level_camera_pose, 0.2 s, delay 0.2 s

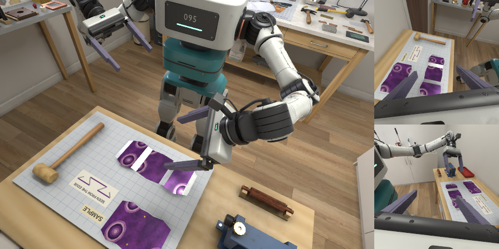R -150 367 605, 70 48 -52, -65 13 -75, 128. L 10 433 312, -64 71 29, 19 -22 96, 128. Base. Camera 1491, 7 75 65, 100 -9 0
R463592401570548448435513425128 L503608328436571529519478596128 B500500500

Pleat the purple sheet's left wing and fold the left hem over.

L515613319461590518535496593128
